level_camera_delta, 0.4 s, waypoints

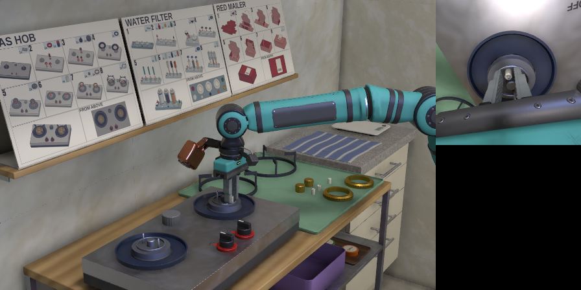R 36 710 1678, 0 100 0, -58 0 -82, 22. Camera 831, 0 31 95, 100 0 0

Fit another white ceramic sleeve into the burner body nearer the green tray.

R502473503
